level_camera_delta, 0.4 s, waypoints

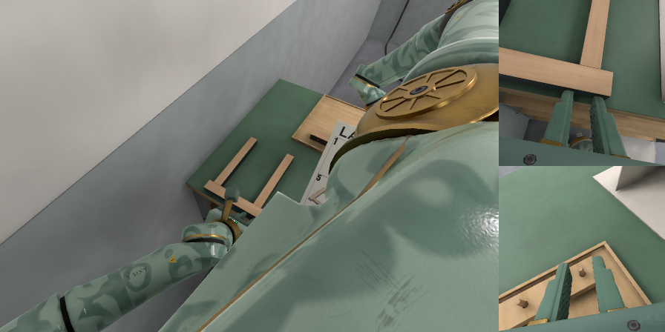R 413 517 422, 50 59 -64, -79 0 -62, 24. L -5 584 250, 35 75 56, 85 0 -53, 20. Base. Head -52 54. Camera 603, 0 81 58, 100 0 0

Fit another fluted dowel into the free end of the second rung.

R516516489490518493500 L500500500500499500500 B500500500
